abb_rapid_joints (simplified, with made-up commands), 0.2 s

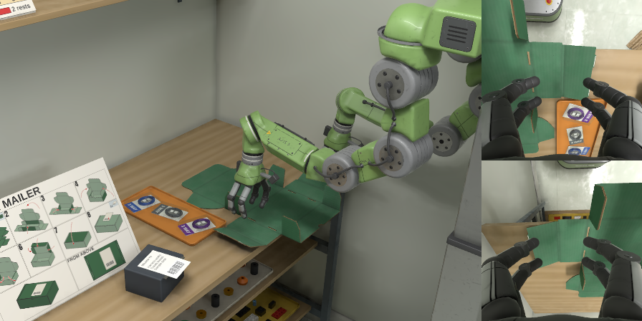R joints -2 -31 53 79 36 -110 -52, 445 -184 98, 18 1 -98, 0 100 0, 66, tips 19 -42 143, 18 41 143, -18 41 143, -18 -41 142. L joints -5 -9 51 56 38 -122 -44, 499 178 95, 0 7 -100, 0 100 7, 65, tips 18 40 143, 18 -41 142, -18 -41 143, -18 41 143. Torso joints 802. Base. Camera -438 1439 1091, 54 -70 -47, -78 -62 3
T_ROB_R: MoveAbsJ [-2.3,-30.8,53.0,79.0,35.6,-110.3,-52.1], v10, fine, tool0;
T_ROB_R: g_MoveTo 66.4;
T_ROB_R: Set_thumb [18.7,-41.8,143.4];
T_ROB_R: Set_index [18.4,40.7,142.9];
T_ROB_R: Set_middle [-18.4,40.7,142.7];
T_ROB_R: Set_ring [-18.4,-40.8,142.4];
T_ROB_L: MoveAbsJ [-5.1,-9.1,50.9,56.0,37.6,-121.5,-43.9], v10, fine, tool0;
T_ROB_L: g_MoveTo 65.0;
T_ROB_L: Set_thumb [18.2,39.8,142.8];
T_ROB_L: Set_index [18.4,-41.2,142.4];
T_ROB_L: Set_middle [-18.4,-41.3,142.5];
T_ROB_L: Set_ring [-18.4,41.0,142.6];
Set_torso [801.6];
Set_base [0.0,0.0,0.0];

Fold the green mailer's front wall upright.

T_ROB_R: MoveAbsJ [-9.3,-40.5,52.4,89.8,31.7,-102.4,-49.3], v300, fine, tool0;
T_ROB_R: g_MoveTo 66.0;
T_ROB_R: Set_thumb [18.7,-40.9,142.2];
T_ROB_R: Set_index [18.4,40.6,143.1];
T_ROB_R: Set_middle [-18.4,40.4,143.0];
T_ROB_R: Set_ring [-18.4,-41.2,142.0];
T_ROB_L: MoveAbsJ [-10.8,-8.5,52.6,54.3,37.5,-123.0,-37.5], v200, fine, tool0;
T_ROB_L: Set_thumb [18.2,40.8,142.8];
T_ROB_L: Set_index [18.4,-41.3,142.1];
T_ROB_L: Set_middle [-18.4,-40.4,142.4];
T_ROB_L: Set_ring [-18.4,41.1,142.5];
Set_base [0.0,-0.1,0.0];
